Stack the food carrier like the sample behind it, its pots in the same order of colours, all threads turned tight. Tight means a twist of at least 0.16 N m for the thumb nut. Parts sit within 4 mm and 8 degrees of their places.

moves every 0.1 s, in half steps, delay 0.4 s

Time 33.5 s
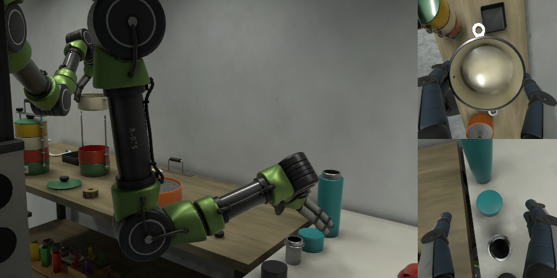C512 R561606510547574548572500430126t500425646i512574647m488574647e469584441 L385550679485597519579500561120t500570646i512433647m488433647e377541583

hold
hold
hold
L504496494
hold
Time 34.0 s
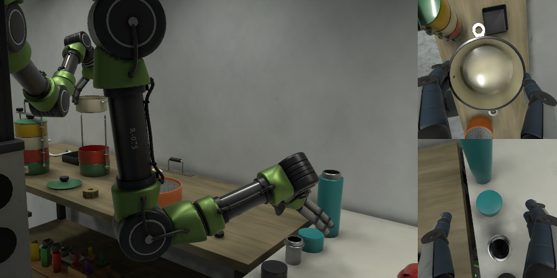C512 R561606510547574548572500430126t500425646i512574647m488574647e469584441 L383552680484597520578500562120t500570646i512433647m488433647e376542583

hold
hold
hold
L501510496
L500528494
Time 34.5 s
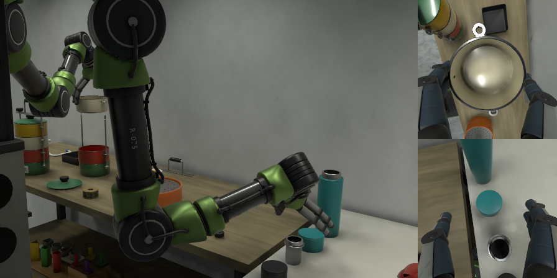C512 R561606510547574548572500430126t500425646i512574647m488574647e469584441 L384552679484597520578500562120t500570646i512434647m488434647e376542583

L500548494
L499558496500498500500
L499554496
L499546496
L501536496
